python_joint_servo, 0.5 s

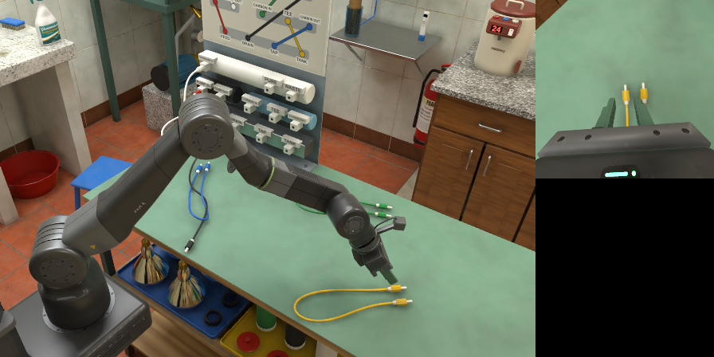R joints 43 55 64 -7 27 11, 549 -561 67, 36 -41 -84, -75 -66 0, 32. Torso joints 424. Base. Camera -306 -812 979, 65 47 -60, 60 -80 2
arm.servo_j([0.750, 0.967, 1.125, -0.125, 0.472, 0.195])
arm.gripper.move(0.032)
torso.move(0.424)
base.move(0.000, 0.000, 0.000)

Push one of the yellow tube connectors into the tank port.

arm.servo_j([0.755, 1.057, 1.075, -0.129, 0.431, 0.197])
